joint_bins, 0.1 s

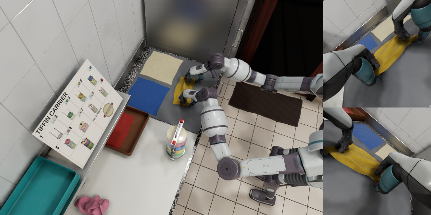R joints 61 22 -18 93 27 -80 7, 852 -220 21, 3 1 -100, 98 20 3, 30, tips 21 33 153, 30 83 154, 5 83 154. L joints 82 22 -63 92 28 -78 51, 825 -36 21, 3 0 -100, -99 14 -3, 30, tips 22 -33 153, 30 -83 155, 6 -83 155. Torso joints 446. Base. Camera 624 895 1519, 20 -47 -86, -92 -40 0

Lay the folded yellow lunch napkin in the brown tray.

128 128 128 128 128 128 128 65 128 128 128 128 128 128 128 128 128 128 128 128 128 128 128 128 65 128 128 128 128 128 128 128 128 128 128 128 128 128
